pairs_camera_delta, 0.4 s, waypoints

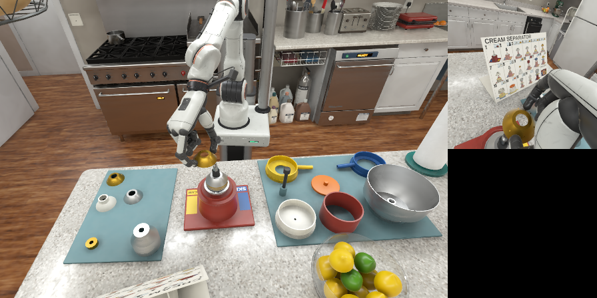R -58 26 725, 29 85 43, -65 51 -56, 36, tips 23 27 163, 22 105 163, 9 63 91, -14 60 81, -31 59 73. Base. Camera 1653, -3 -77 -64

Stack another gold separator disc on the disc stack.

position x=+33 y=+3 z=+8 rotation rx=+0.3 ry=+0.1 rz=-0.7 grip=-15 thumb thumb_x=+2 thumb_y=+24 thumb_z=-8 index index_x=+3 index_y=-22 index_z=-8 middle middle_x=+0 middle_y=+0 middle_z=+0 ring ring_x=+0 ring_y=+0 ring_z=+0 little little_x=+0 little_y=+0 little_z=-1 | base forward=+0 left=+0 turn_left=+0.0
